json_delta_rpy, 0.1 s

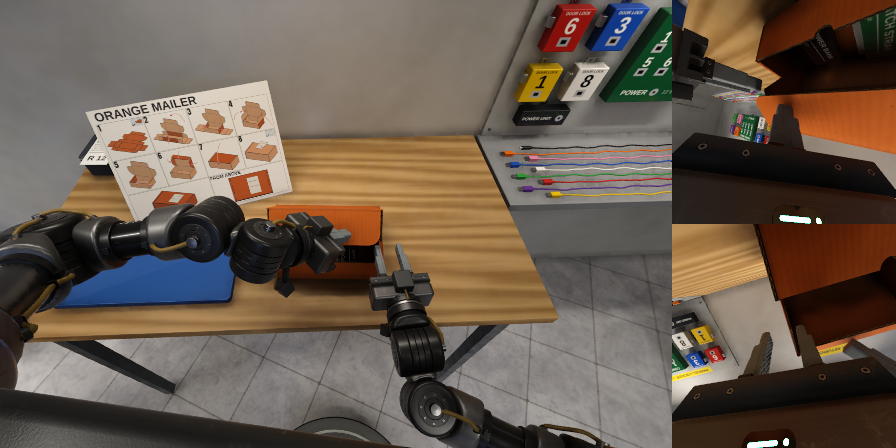R 496 -55 128, 97 23 -9, -23 97 3, 34. L 490 39 176, 61 -53 -59, 66 75 1, 0. Base. Head 7 53. Camera 122 9 697, 60 7 -79, 12 -99 0

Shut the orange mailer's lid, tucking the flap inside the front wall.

{"right": {"position": {"x": 0.6, "y": -9.0, "z": 1.5}, "rotation": {"roll": 1.1, "pitch": 2.8, "yaw": 3.0}, "grip": 0.33}}
